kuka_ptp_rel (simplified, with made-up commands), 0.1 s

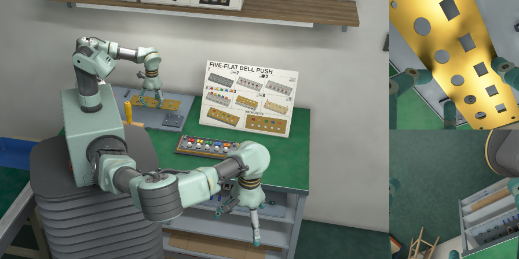R joints -17 118 19 109 -95 98 86, 383 -437 277, 0 0 -100, 0 100 0, 142, tips 0 -82 147, 71 41 147, -71 41 147. L joints 61 92 -73 106 -119 93 47, 328 537 78, -2 -3 -100, 49 87 -3, 74, tips 0 60 146, 29 -24 146, -28 -24 145. Torso joints 354. Base. Camera -16 -1226 1254, 24 76 -60, 96 -30 0

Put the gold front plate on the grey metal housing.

L: PTP_REL {A1 0.58, A2 -2.36, A3 0.28, A4 1.86, A5 -1.73, A6 1.69, A7 3.37}
L: GRIP(59.4)
